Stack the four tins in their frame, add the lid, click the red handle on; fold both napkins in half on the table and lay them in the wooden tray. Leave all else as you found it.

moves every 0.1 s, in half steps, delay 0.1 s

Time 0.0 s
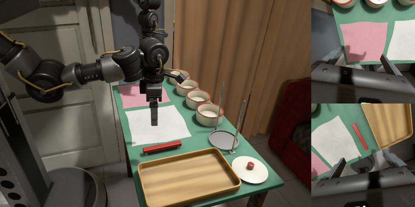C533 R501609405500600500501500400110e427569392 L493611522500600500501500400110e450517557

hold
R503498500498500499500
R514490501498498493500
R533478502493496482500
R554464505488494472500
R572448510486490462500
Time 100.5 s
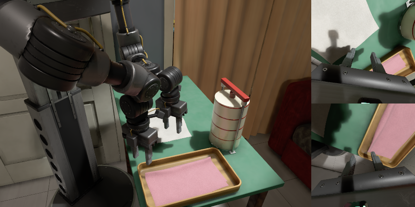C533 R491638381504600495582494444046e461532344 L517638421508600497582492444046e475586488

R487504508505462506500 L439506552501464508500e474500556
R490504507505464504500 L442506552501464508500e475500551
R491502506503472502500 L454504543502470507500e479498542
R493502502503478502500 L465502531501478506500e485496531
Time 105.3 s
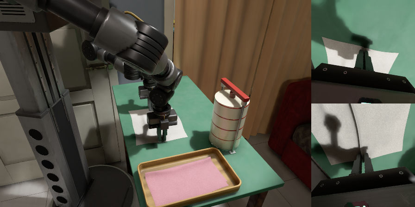C533 R508654423500600500597500523003e496542379 L496654476500600500598500522002e430586509

L502506501
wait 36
R501500498 L502500501
R501490498 L502490501
R501486498 L502486501
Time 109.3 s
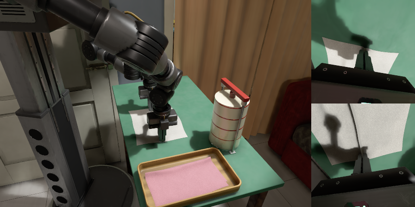C533 R508654423500600500597500523002e496542379 L496654476500600500597500522002e430586509

R502488501
hold
hold
hold
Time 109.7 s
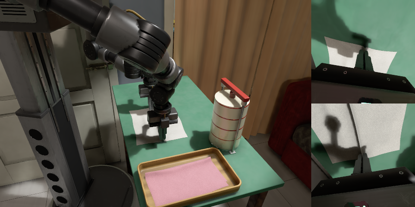C533 R508652423500600500597500523002e497541378 L496652476500600500598500522002e431586511

R509478501 L509478501
R519454504 L519454504
R538432508501500498500 L540430510501500496500
R552424511500502497500 L552422513501500496500
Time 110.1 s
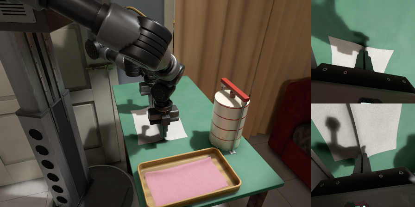C533 R510647423500600500597500523002e498538378 L498648476500600500597500522002e434586514

R562416513501500496500e530436507 L561416515501500496500
R559418514 L559420514501500496500
R543438509500500497500 L543438509
R519468504 L519466504
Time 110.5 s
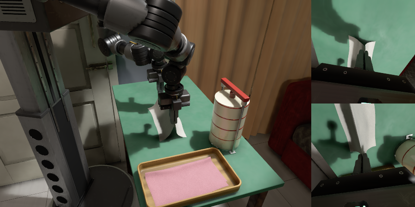C533 R521631425503600501597497523002e504526378 L509631479504600500597496522002e447585523

R487504498 L488504496
R463532493 L462534492500500503500
R445552487 L445552487
R442556485502500501500 L441556486500500503500
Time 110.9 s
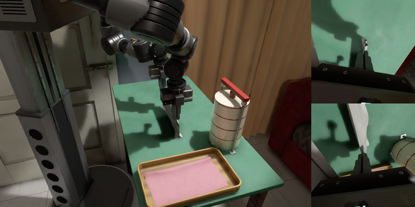C533 R520630426503600500597497522002e504526377 L508630479504600500597496522002e448585524

R439560485500500503500 L439558485500500503500
R438562487499500504500 L438560487499500504500
R441558486e479540495 L442558487
R445552487 L445554487499500502500
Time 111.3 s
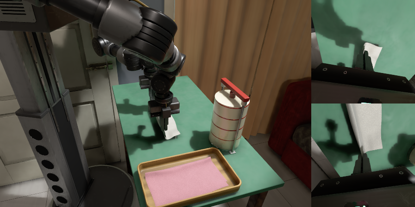C533 R509642423501600500597499522002e499535374 L496642476501600501597498522002e437586521

R454542489499500502500 L454544489499500502500
R464536491 L464534491
R479528495 L476526495
R487522498500500500524 L486522499502500501524
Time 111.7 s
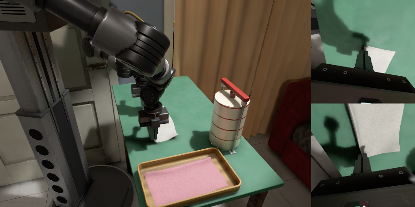C533 R499651420500600500597500522002e496541374 L487651474500600500597500522002e427585516

R494512498 L493514500
hold
hold
hold
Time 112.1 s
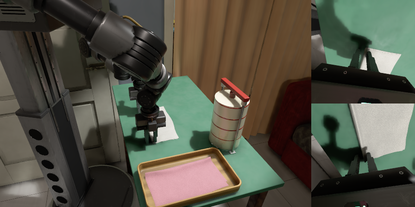C533 R497654420500600500597500522026e494543373 L484654473500600500597500522026e425585514

hold
R503500502500500500504 L504502501500500500504
R503488502 L504488501
R504472501 L504474501
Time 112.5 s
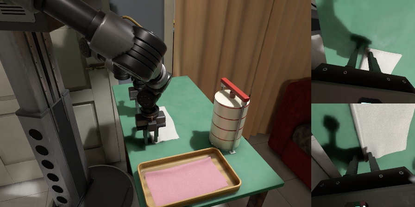C533 R497654420500600500597500522030e494543373 L485654473500600500597500522030e425585515

R503462500 L502464501
R500464500 L500464500
R497478500 L498476499
hold
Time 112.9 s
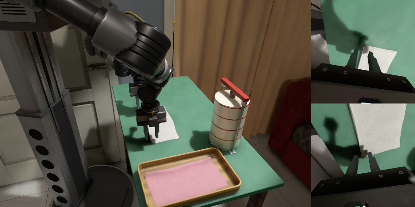C533 R498648420500600500597500522030e496540371 L485648473500600500597500522030e429585521

hold
L500500500
hold
hold
